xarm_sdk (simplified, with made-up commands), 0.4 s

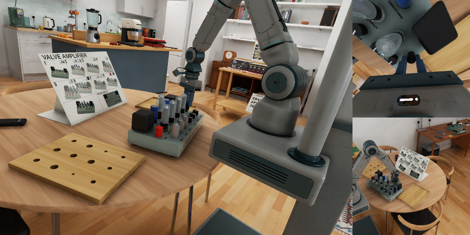R 463 -60 832, 0 0 -100, 96 -28 0, 24. Base. Camera -99 772 1128, 56 -75 -35, -77 -63 13
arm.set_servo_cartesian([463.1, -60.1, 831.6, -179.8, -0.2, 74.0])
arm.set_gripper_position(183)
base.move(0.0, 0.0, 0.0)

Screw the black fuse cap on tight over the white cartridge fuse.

arm.set_servo_cartesian([463.1, -61.1, 830.9, -179.6, 0.2, 28.0])
arm.set_gripper_position(0)
base.move(0.2, 0.0, 0.0)
